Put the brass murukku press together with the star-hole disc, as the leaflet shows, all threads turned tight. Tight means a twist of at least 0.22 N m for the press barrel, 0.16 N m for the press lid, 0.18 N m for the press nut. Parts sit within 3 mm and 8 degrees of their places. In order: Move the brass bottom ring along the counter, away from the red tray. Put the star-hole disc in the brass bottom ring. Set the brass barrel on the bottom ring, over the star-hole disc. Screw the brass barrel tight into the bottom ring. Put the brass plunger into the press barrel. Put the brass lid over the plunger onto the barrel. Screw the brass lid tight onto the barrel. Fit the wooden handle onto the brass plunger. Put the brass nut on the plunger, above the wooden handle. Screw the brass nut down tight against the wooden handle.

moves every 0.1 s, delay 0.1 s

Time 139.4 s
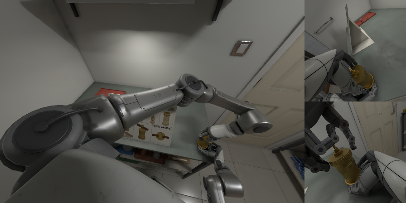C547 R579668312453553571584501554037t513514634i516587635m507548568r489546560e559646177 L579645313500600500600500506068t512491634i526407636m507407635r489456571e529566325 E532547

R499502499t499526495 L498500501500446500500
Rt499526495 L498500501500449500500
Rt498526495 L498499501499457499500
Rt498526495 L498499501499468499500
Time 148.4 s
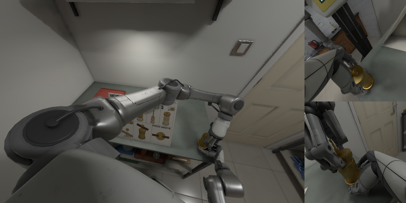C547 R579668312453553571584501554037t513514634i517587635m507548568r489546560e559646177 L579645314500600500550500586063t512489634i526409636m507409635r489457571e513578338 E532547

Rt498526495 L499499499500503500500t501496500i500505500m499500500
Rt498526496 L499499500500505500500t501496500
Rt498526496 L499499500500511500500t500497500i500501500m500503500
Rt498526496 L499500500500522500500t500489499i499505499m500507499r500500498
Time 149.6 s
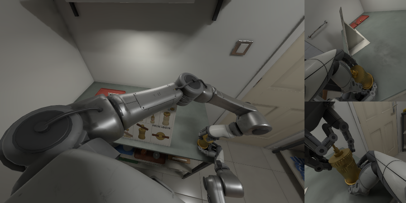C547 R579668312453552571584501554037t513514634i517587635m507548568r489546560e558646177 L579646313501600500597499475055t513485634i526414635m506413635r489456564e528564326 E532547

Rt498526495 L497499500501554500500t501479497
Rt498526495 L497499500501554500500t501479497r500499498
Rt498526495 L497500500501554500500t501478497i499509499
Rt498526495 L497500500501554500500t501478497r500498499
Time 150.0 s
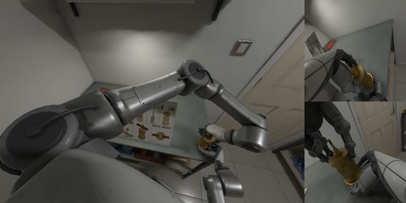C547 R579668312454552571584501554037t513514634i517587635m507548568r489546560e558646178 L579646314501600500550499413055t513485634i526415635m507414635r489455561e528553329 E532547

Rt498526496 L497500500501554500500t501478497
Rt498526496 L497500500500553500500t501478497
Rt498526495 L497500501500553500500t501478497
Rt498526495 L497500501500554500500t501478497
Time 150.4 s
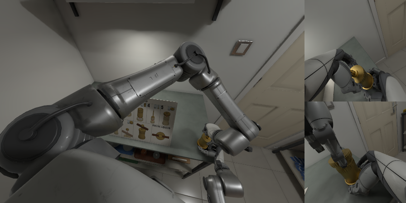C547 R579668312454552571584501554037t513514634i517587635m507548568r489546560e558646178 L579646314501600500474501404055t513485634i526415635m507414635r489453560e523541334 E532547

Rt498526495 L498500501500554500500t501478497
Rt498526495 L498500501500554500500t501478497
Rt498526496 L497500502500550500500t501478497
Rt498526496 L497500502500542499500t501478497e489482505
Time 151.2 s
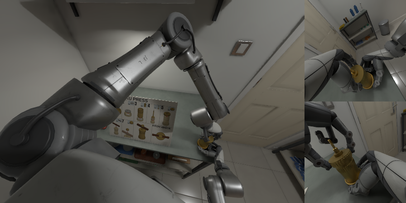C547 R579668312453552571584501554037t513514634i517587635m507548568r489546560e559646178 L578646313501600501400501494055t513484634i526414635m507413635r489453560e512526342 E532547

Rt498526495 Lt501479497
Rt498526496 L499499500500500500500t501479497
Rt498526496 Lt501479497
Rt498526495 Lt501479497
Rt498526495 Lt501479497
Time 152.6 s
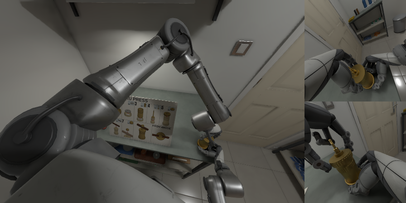C547 R580668312453553571584501554037t513514634i517587635m507548568r489546560e559646177 L579646314501600500410501456065t512489634i526408636m507408636r489454561e513531343 E532547

Rt498526495 L499500498500445500500i500499500r500503507
Rt498526496 L500500498500444500500r500501506e526523479
Rt498526496 L500500498500444500500r500500504
Rt498526496 L500499498500444500500r500500503
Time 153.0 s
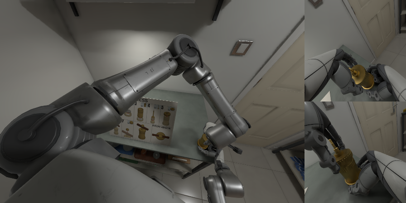C547 R580667312453553571584501554037t513514634i517587635m507548568r489546560e559646177 L578646314501600499460500408068t512491634i526407636m507407636r489457569e520538338 E532547

Rt498526495 L499499499500445501500
Rt498527495 L499500500500445501500
Rt498527495 L499500499500445500500
Rt498526495 L499500499500445500500
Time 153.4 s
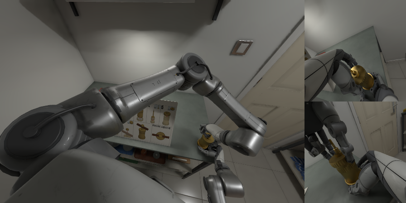C547 R579667312453553571584501554037t513514634i517587635m507548568r489546560e559646177 L578646314501600500539500408068t512491634i526407636m507407636r489457571e527550330 E532547

Rt498526495 L499500500500445500500
Rt498526495 L500500500500445500500
Rt498526495 L499500500500445499500
Rt498526496 L499500501499446499500
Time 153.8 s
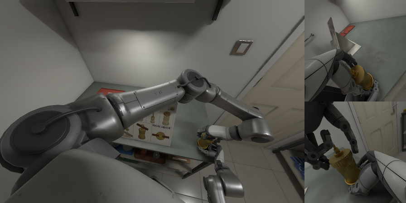C547 R579667312453553571584501554037t513514634i517587635m507548568r489546560e559646177 L578646313501600501597500475068t512491634i526407636m507407636r489457571e529565326 E532547

Rt498526496 L498500501499446499500e493518505
Rt498526495 L498499500500446500500
Rt498527495 L499499500500445500500
Rt498527495 L499500501499448499500
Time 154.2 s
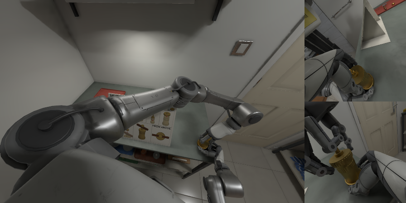C547 R579668312453553571584501554037t513514634i517587635m507548568r489546560e559646177 L579646313500600501590500543068t512491634i526407636m507407636r489457571e526571328 E532547

Rt498526496 L498500502499456499500
Rt498526495 L498499501500467499500
Rt498527495 L499499499500483499500
Rt498526495 L499499499
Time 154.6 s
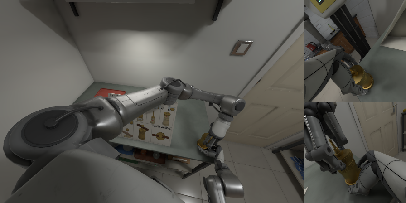C547 R580668312453553571584501554037t513514634i517587635m507548568r489546560e559646177 L579646314500600501551500586068t512491634i526407636m507407636r489457571e515576337 E532547

Rt498526496 L499499499500500499500
Rt498526496
Rt498526495
Rt498526495 L498500500t500498500i500502500m500503500
Rt498526495 Lt501496500i500504500m500505500
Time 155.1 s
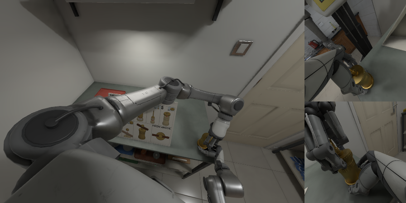C547 R579668312453553571584501554037t513514634i517587635m507548568r489546560e559646177 L579646314501600500550499587068t512491634i526407636m507407636r489457571e514577338 E532547

Rt498526496 L499499500500501500500i500504500m500505500
Rt498526496 L499499500500502500500t501496500i500505500m500505500
Rt498526496 L499499499500503500500t501496500i500505500m500500499
Rt498526495 L498499500500504500500t501496500i499500500
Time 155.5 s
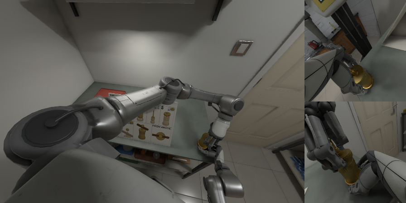C547 R579668312453553571584501554037t513514634i517587635m507548568r489546560e559646177 L579646314501600500552500586059t512487634i526412636m507411636r489457571e514577338 E532547

Rt498526495 L499499500500509500500t500499500i499501500m500501500
Rt498526495 L499499500500520500500t500492499i499505499m500506499r500500499
Rt498526495 L499499499501532500500t501485498i500509499m500510499r500500497
Rt498526496 L499500499501543500500t501480497i500511499m500512498
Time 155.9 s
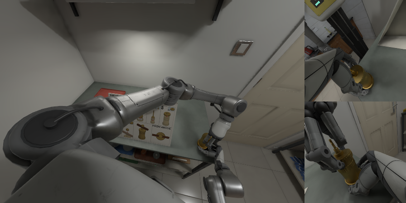C547 R580668312453553571584501554037t513514634i517587635m507548568r489546560e559646177 L579646314501600500564500577058t513485634i525412636m507411635r489457571e518575335 E532547

Rt498526496 L499499499501550500500t501481497m500510498r500500497
Rt498526495 L499499499501553500500t501479497i499511499m500511498r500500497
Rt498527495 L498499499501554500500t501479497r500500497
Rt498527495 L498499499501555500500t501479497r500500497
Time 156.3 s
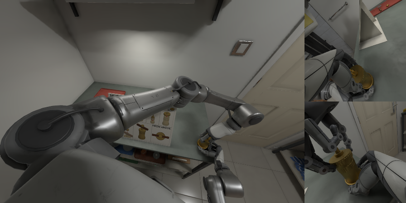C547 R579668312453552571584501554037t513514634i517587635m507548568r489546560e558646177 L579646314501600500598499519055t513485634i526414635m507413635r489456567e527569327 E532547

Rt498527495 L498499500501555500500t501479497r500499497
Rt498527495 L498499500501554500500t501479497r500499497
Rt498526495 L497499500501553500500t501479497r500499497
Rt498526495 L497499500501553501500t501478497i499509499r500499498
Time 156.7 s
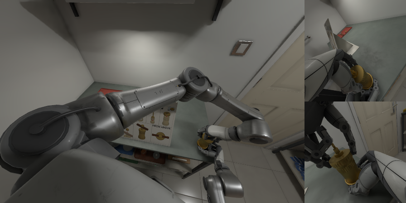C547 R579668312453552571584501554037t513514634i517587635m507548568r489546560e558646178 L579646314501600500582499442055t513485634i526415635m507414635r489456563e529558326 E532547

Rt498527495 L498500500501553501500t501478497r500499499
Rt498527495 L498500500500554500500t501478496r500498499
Rt498526495 L497500500500554500500t501478496
Rt498526495 L497500501501553500500t501478497
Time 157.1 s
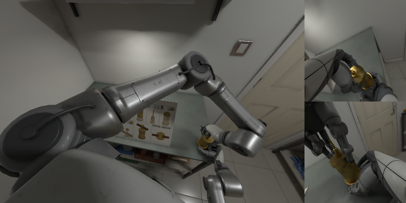C547 R579668312453552571584501554037t513514634i517587635m507548568r489546560e558646178 L579647314501600500516500401055t513486634i526415635m507414635r489454561e527546330 E532547

Rt498526495 L497500501501553500500t501478497
Rt498526496 L498499501500553500500t501478497
Rt498526496 L498500502500554500500t501478497
Rt498526495 L498500502500554499500t501478497
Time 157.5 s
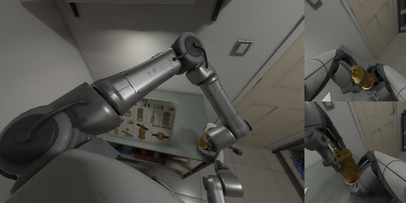C547 R579668312453552571584501554037t513514634i517587635m507548568r489546560e558646178 L579647313500600501441501419055t513486634i526414635m507414635r489453560e521535336 E532547

Rt498526495 L498500502499551499500t501478497
Rt498526495 L498500502499542500500t501478497
Rt498526496 L498499502500531500500t501478497i499510499
Rt498526496 L498499502499516500500t501479497
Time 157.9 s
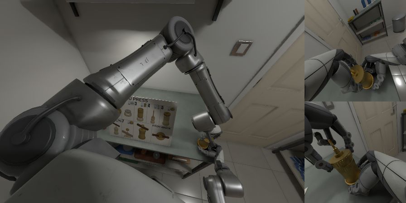C547 R580668312454553571584501554037t513514634i517587635m507548568r489546560e559646177 L579647313500600501402500479055t513485634i526414635m507413635r489453560e513528342 E532547

Rt498526495 L499500502499505500500t501479497
Rt498527495 Lt501479497
Rt498527495 Lt501479497
Rt498526495 L499499500500500500500t501479497
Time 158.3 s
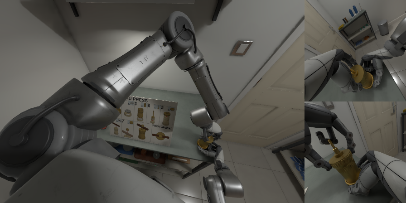C547 R579668312453552571584501554037t513514634i517587635m507548568r489546560e559646178 L578647313500600501400500494055t513485634i527414635m507413635r489453560e513526342 E532547

Rt498526495 Lt501479497
Rt498527495 Lt501479497
Rt498527496 Lt501479497
Rt498527495 L498499500500500500500t501479497
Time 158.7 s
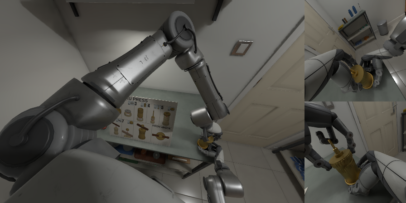C547 R579668312453553571584501554037t513514634i517587635m507548568r489546560e559646177 L578647313500600501400500495055t513485634i526414635m507413635r489453560e513525341 E532547

Rt498526495 Lt501479497
Rt498527495 Lt501480497
Rt498527495 Lt501480497
Rt498527495 Lt500483497i499509499m500509498
Rt498527495 L499500501499497500500t500493500i499504500m500504500
Rt498527495 L499500502498496500500t500501500i500499500m500500501
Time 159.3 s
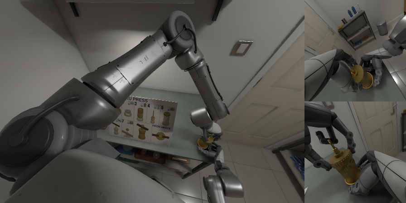C547 R579668312453553571584501554037t513514634i517587635m507548568r489546560e559646177 L578647313500600502400500496055t513484634i526413635m507413635r489453560e513525341 E532547

Rt498526495 L499500503499495500500m500499500
Rt498526495 L499500502499494500500t500501500
Rt499526496 L499500500499488499500t500501500i499500500m500499499
Rt499526496 L499499500500479499500t500502500i500499500m500498500
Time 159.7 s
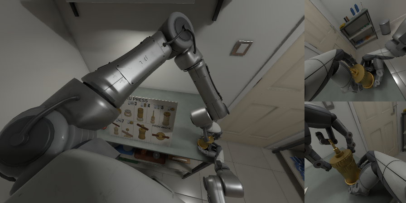C547 R579668312453553571584501554037t513514634i517587635m507548568r489546560e559646177 L578647314500600500400500491059t513486634i527411636m507411636r489453560e512526342 E532547

Rt499526495 L499499500500466500500t499506500i500495500m500495500r500501502e507515498
Rt499526495 L500499499499454500500t499505500i499496500m500496500r500502506
Rt498526496 L500499498500448500500i499498500m500499500r500503507
Rt498526496 L499500498500446500500r500502507
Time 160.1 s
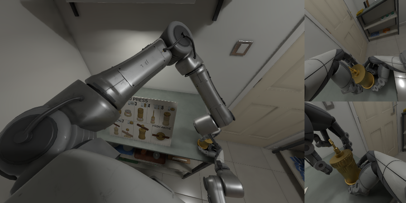C547 R580668312453553571584501554037t513514634i517587635m507548568r489546560e559646177 L579647314501600500415500447068t512491634i526407636m507407635r489454563e514533342 E532547

Rt498526496 L499500498500446500500r500501505
Rt498526495 L499500499500446500500
Rt499527495 L500500499500446500500
Rt499527495 L500499499500446500500r500500501
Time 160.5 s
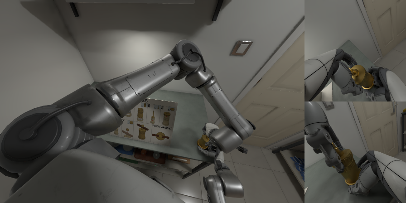C547 R579668312453553571584501554037t513514634i517587635m507548568r489546560e559646177 L578647314501600500487500401068t512491634i526407636m507407635r489457570e525546333 E532547

Rt498526495 L500500499500446500500t500499500
Rt498526495 L499500499500446500500
Rt498526496 L499500499500447500500
Rt498526496 L499499500499447500500
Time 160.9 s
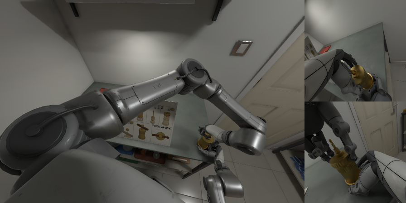C547 R579668312453553571584501554037t513514634i517587635m507548568r489546560e559646178 L578647314501600500554500416068t512491634i526407636m507407635r489457571e528555329 E532547

Rt498526495 L499500501499447500500
Rt499526495 L499500501500447500500
Rt499527495 L499500500500448500500
Rt499527496 L499500500499448499500e494515505
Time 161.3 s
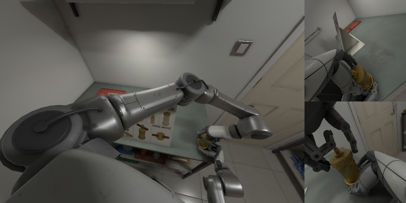C547 R579668312453553571584501554037t513514634i517587635m507548568r489546560e559646177 L579647314500600500598500479068t512491634i526407636m507407635r489457571e529566325 E532547

Rt499526496 L498500501500454499500
Rt498526495 L498499501500463500500
Rt499527495 L498499500499478500500
Rt499527495 L499499500499492499500
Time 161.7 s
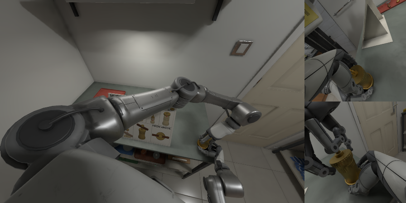C547 R579668312453553571584501554037t513514634i517587635m507548568r489546560e559646177 L579647314500600501590500544068t512491634i526407636m507407635r489457571e525572328 E532547

Rt499526495 L499499499500499499500
Rt499526496
Rt498526496
Rt498526495
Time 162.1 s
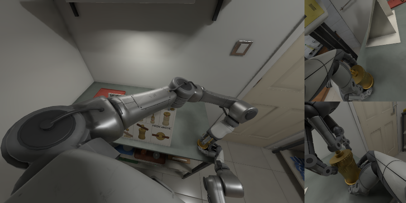C547 R579668312453553571584501554037t513514634i517587635m507548568r489546560e559646177 L579647313500600500586500551068t512491634i526407636m507407635r489457571e523573330 E532547

Rt499526495
Rt499526495 Lt500498500i500502500m500503500
Rt499526496 Lt501496500i500504500m500505500
Rt498526496 L498500500500501500500i500504500m500505500
Rt498526496 L498500500500502500500t501496500i500505500m500505500
Rt498526495 L499499500500503500500t501496500i500505500m499500500
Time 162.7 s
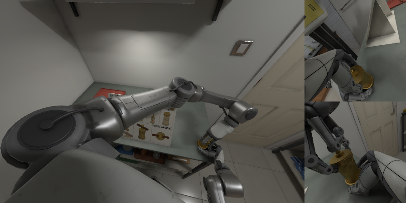C547 R579668312453553571584501554037t513514634i517587635m507548568r489546560e559646177 L579647314500600500587500550059t512487634i526412636m507412636r489457571e524572330 E532547

Rt499527495 L499499500500505500500t500501500i500505500m500499500
Rt498527495 L499499500500510499500t500497500i500502500m500503500
Rt498526495 L499499500500521499500t501480497i499509499m500512498r500500498
Rt498526495 L499499499501533500500t503465492i498517497m499518495r500500497
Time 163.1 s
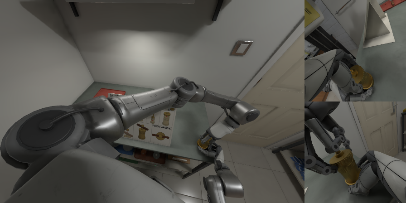C547 R579668312453553571584501554037t513514634i517587635m507548568r489546560e559646177 L579647314501600500592499539057t513486634i526413636m507412636r489457571e525572329 E532547

Rt498526496 L499499499501543500500t504459489i498521496m499521494r500500497
Rt498527496 L498499499501550500500t503460489r500500497
Rt498527495 L498499499501553500500t504459488i498522496m500522494r500500497
Rt499527495 L497499499501554500500t504458488r500500497
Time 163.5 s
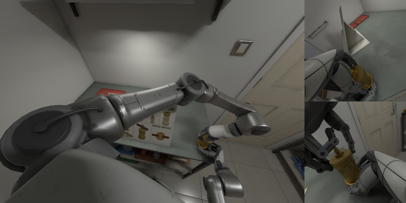C547 R579668312453552571584501554037t513514634i517587635m507548568r489546560e558646177 L579647314501600500597499475054t513484634i526415635m506414635r489456567e529565325 E532547

Rt499527495 L497499500501553501500t504458488r500500497
Rt499527495 L497499500501553501500t504458487r500499497
Rt499527495 L497500500501554500500t504457487r500499497
Rt499527495 L497499500500550500500t504457487
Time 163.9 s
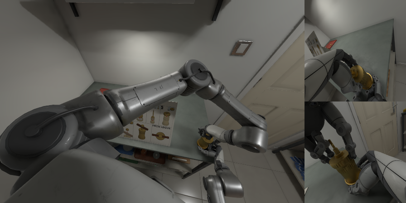C547 R579668312453552571584501554037t513514634i517587635m507548568r489546560e558646178 L579647314501600500542500409053t513485634i526416635m506415635r489456563e529550328 E532547

Rt498527495 L497499500500542501500t503457488r500499498
Rt498527495 L497500501501530501500t503458488m500521494
Rt498527495 L497499500501515500500t503457488r500498499
Rt498527495 Lt503457487
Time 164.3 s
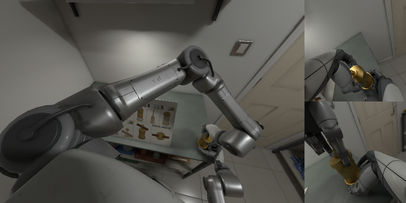C547 R579668312453552571584500554037t513514634i517587635m507548568r489546560e559646178 L579647313500600500499500400054t513485634i526416635m506415635r489455561e527544331 E532547

Rt498527495 L498500501500500500500t503457487
Rt499527495 Lt503457487
Rt499527495 Lt503458488
Rt499527495 L497500501500502499500t503458488
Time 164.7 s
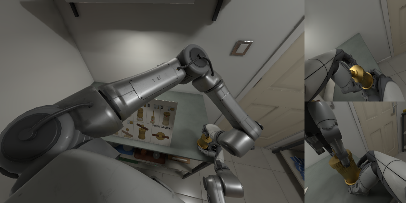C547 R579668312454552571584500554037t513514634i517587635m507548568r489546560e558646178 L579647313500600500497500400053t513485634i526416635m506414635r489453560e526543331 E532547

Rt499527495 L497500501500509499500t503458488
Rt499527495 L497500501501516500500t503458488
Rt499527495 L497500501501518500500t503458488
Rt499527495 L498500501500519500500t503458488
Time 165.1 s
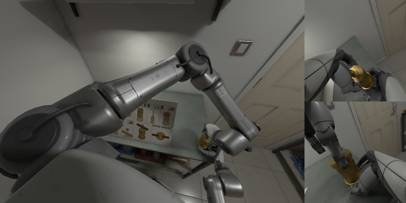C547 R579668312454552571584500554037t513514634i517587635m507548568r489546560e558646178 L578647313500600500478500403053t513485634i526416635m506414635r489453560e525540332 E532547

Rt499527495 L498500502500519500500t503458488
Rt499527495 L497500501500517500500t503458488
Rt499527495 L497500501500514499500t503458488
Rt499527495 L498500501500511499500t503458488
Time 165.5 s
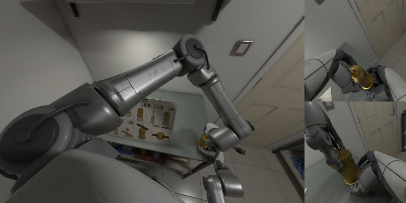C547 R579668312454552571584500554037t513514634i517587635m507548568r489546560e558646178 L578647314500600500456500410053t513485634i526416635m506414635r489453560e523538334 E532547

Rt499527495 Lt503458488
Rt499527495 Lt503458488
Rt499527496 Lt502458488
Rt499527496 Lt502458488
Rt499527495 L497500502500503500500t502458488
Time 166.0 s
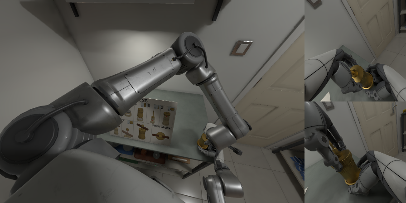C547 R579668312454552572584500554037t513514634i517587635m507548568r489546560e558646178 L579647313501600500450500413053t513485634i526416635m506414635r489453560e522536335 E532547

Rt499527495 L497500502500509500500t502458488
Rt499527495 L497500502500514500500t502458488
Rt499527495 L498500502500514499500t502458488
Rt499527495 L498500502500510499500t502458488
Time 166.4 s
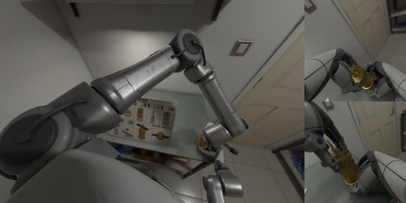C547 R579668312454552572584500554038t513514634i517587635m507548568r489546560e558646178 L578647314500600500438500421053t513485634i526416635m506414635r489453560e520535337 E532547

Rt499527495 Lt502458487
Rt500527495 Lt502458487
Rt500527495 L498500501500501500500t502458488
Rt500527495 Lt502458488
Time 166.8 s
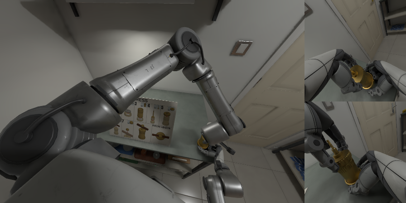C547 R580668312454552572584500554038t513514634i517587635m507548568r489546560e558646178 L578647314501600500434500425053t513485634i526416635m506414635r489453560e519534338 E532547

Rt500527495 Lt502458488
Rt500527495 L498500501500502499500t502458488
Rt500527495 L498500502500508499500t502458488
Rt500527495 L498500502500511500500t502458488
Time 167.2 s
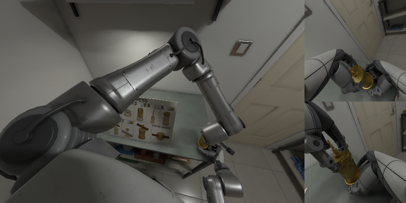C547 R579668312454552572584500554038t513514634i517587635m507548568r489546560e558646178 L578647313501600500431501427053t513485634i526415635m506414635r489453560e519534338 E532547

Rt500527495 L498500502500507500500t501458488
Rt500527495 L498500501t501458487m501521494
Rt500527495 Lt501458487
Rt500527495 Lt501458487
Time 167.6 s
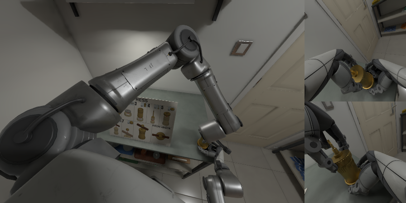C547 R580668312454552572585500553038t513514634i516587635m507548568r489546560e557646178 L578647314500600500426501433054t513485634i526415635m506415635r489453560e518533338 E532547

Rt499527495 L499499500500500500500t501458487
Rt499527495 Lt501458488
Rt499527495 Lt501458488
Rt499527495 Lt501458488
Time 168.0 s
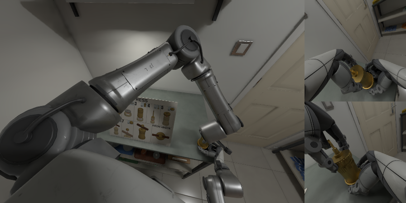C547 R580668312454552572585501553038t513514634i516587635m507548568r489546560e557646178 L579647313500600501426500432054t513485634i526415636m507414635r489453560e518533338 E532547

Rt499527495 L498499501t500470493i498516497m500515496
Rt499527495 Lt500491499i500505499m500504499
Rt499527495 L497499501500502499500t500501500i500499500m500499500
Rt499527495
Rt499527495 L498499501m500499500
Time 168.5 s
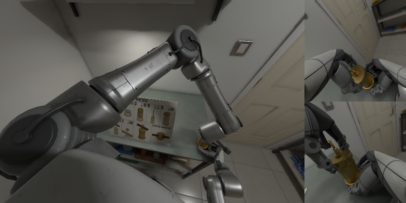C547 R579668312454552572584501554037t513514634i517587635m507548568r489546560e557646178 L578647314501600501425501433057t512487634i526413635m507413635r489453560e518533338 E532547

Rt499527495 Lt500500499i499500500m500499500
Rt499527495 Lt500502500i500497500m500497500
Rt499527495 Lt499507500i500493500m500493500r500502503
Rt499527495 Lt499508500i500491500m500491500r500503507
